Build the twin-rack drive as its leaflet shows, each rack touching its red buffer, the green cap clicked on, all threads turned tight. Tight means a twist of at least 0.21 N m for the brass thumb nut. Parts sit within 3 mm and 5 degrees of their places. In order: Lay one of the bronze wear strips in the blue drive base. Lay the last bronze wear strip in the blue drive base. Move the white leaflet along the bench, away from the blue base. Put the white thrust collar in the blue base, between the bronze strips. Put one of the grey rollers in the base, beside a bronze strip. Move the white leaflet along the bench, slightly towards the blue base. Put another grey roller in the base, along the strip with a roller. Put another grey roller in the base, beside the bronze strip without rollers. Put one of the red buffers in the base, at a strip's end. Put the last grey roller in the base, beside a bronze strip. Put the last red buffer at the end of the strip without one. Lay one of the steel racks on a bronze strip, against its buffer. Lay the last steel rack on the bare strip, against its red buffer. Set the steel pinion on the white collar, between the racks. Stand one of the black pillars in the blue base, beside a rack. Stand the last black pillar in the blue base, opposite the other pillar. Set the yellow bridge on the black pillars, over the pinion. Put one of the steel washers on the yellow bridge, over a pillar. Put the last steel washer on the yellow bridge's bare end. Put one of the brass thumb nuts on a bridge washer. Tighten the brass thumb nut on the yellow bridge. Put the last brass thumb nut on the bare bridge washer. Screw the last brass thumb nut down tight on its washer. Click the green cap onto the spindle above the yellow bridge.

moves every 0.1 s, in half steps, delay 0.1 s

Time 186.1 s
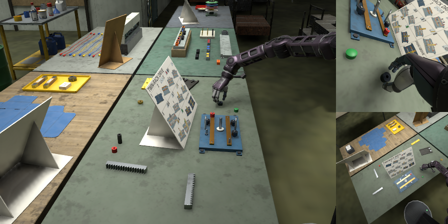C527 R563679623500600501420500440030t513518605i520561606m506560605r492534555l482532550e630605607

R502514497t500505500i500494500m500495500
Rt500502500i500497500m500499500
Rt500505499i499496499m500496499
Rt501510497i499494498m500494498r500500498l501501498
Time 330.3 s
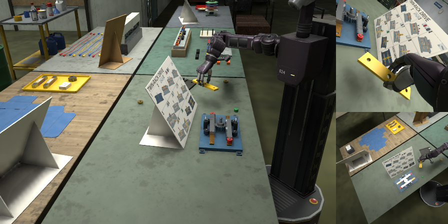C527 R545656623500600500426500433026t513519604i521557605m505557605r491535547l482535543e569623703

R521498364500462500500e440502392
R514498363500462500500e449500384
R510498365500462500500
R510500365497462500500
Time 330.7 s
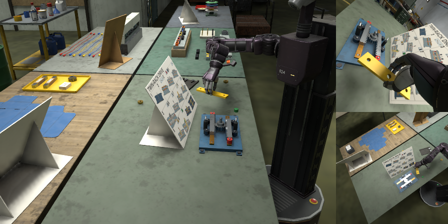C527 R549656597500600501445501416026t513519604i521557605m505557605r491535547l482535543e558623680

R510498365497462500500
R510498365497464500500
R510498371499466502500
R509500382499468502500
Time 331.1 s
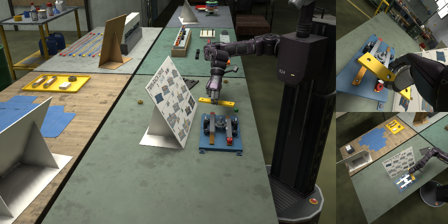C527 R550656570500600500469501405026t513519604i521557605m505557605r491535547l482535543e556625655

R507500407499474502500
R505502432497482500500
R504510460497490500500
R502518484
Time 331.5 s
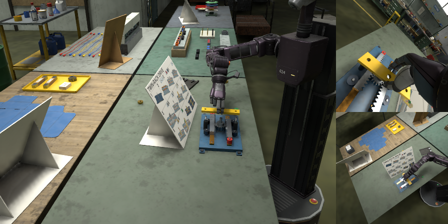C527 R552657552500600500485500401026t513519604i521557605m505557605r491535547l482535543e558625640

R502516497
hold
hold
R503498500500500500500
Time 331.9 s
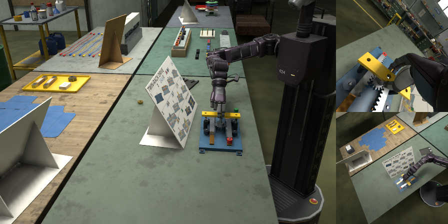C527 R552659551500600500486500401026t513519604i521557605m505557605r491535547l482535543e558627640

hold
R503500500500498500500
R502502497501498498500
R502504497501498498500
R504506498501498498500e500498497
